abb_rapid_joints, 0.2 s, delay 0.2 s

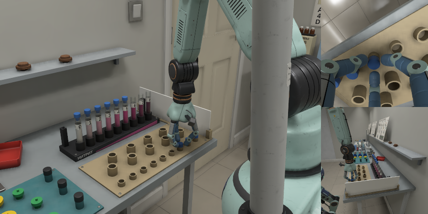R joints 13 30 132 11 11 -54, 325 -82 34, 0 1 -100, 87 50 0, 25, tips 0 -20 146, 17 10 147, -18 11 146. Torso joints 282. Base. Camera -225 615 546, 62 -67 -40, -73 -68 1
MoveAbsJ [13.3,29.8,132.0,10.8,11.2,-53.8], vmax, fine, tool0;
g_MoveTo 24.7;
Set_thumb [0.0,-20.5,146.1];
Set_index [17.2,9.9,146.7];
Set_middle [-17.8,10.6,146.4];
Set_torso [281.7];
Set_base [0.0,0.0,0.0];

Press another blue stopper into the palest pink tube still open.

MoveAbsJ [13.3,31.0,131.9,11.9,10.1,-55.0], vmax, fine, tool0;
g_MoveTo 2.6;
Set_thumb [0.0,-15.1,146.6];
Set_index [11.0,6.5,146.8];
Set_middle [-12.7,7.0,146.4];
Set_base [-0.1,-0.2,0.0];
